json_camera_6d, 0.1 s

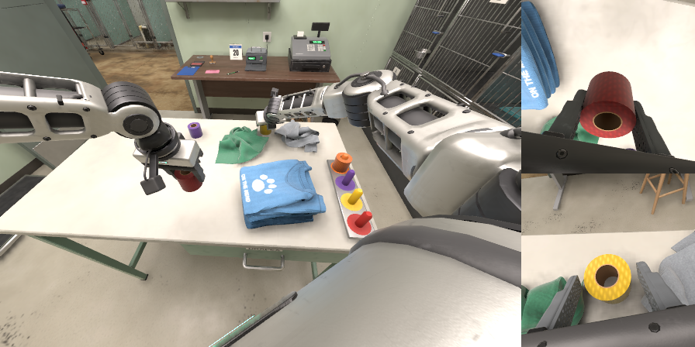R 26 -226 775, -13 -7 99, 98 -13 12, 67. L -179 6 435, 3 46 89, -99 -9 7, 52. Base. Head -29 49. Camera 1325, 0 -66 -75
{"right": {"position": [0.026, -0.226, 0.775], "rotation": [-0.125, -0.988, -0.085, 0.983, -0.135, 0.121], "gripper": 0.067}, "left": {"position": [-0.179, 0.006, 0.435], "rotation": [-0.111, 0.886, -0.451, -0.993, -0.086, 0.074], "gripper": 0.052}, "base": [0.000, 0.000, 0.000], "head": [-0.498, 0.850]}

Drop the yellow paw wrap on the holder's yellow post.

{"right": {"position": [0.024, -0.222, 0.789], "rotation": [-0.125, -0.988, -0.087, 0.984, -0.135, 0.120], "gripper": 0.067}, "left": {"position": [-0.179, 0.006, 0.435], "rotation": [-0.110, 0.886, -0.451, -0.994, -0.086, 0.074], "gripper": 0.048}, "base": [0.000, 0.000, 0.000], "head": [-0.496, 0.850]}
